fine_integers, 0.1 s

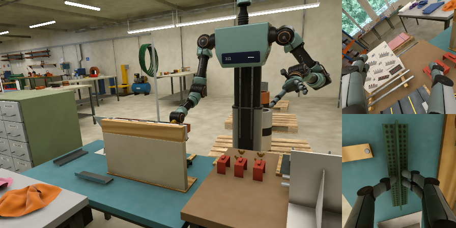R 479 -298 47, 17 -2 -99, 98 -8 17, 11, tips 0 -14 144, 12 14 146, -12 14 146. L 536 287 426, 91 -14 -39, -34 -79 -52, 126, tips 0 75 145, 12 -74 147, -12 -74 147. Base. Camera 1598 338 614, -84 -49 -23, -49 87 -6
47950,-29757,4713,22159,20364,1719,1077,0,-1419,14398,1151,1369,14581,-1152,1367,14580,53617,28721,42621,-22664,8901,-15756,12610,0,7512,14546,1151,-7407,14654,-1151,-7407,14654,0,0,0

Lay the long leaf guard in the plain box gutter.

47942,-29775,4724,22158,20364,1714,664,0,-1232,14541,1151,1069,14681,-1152,1067,14680,53611,28737,42612,-22656,8911,-15744,12610,0,7516,14544,1151,-7410,14652,-1152,-7410,14652,4,-3,2
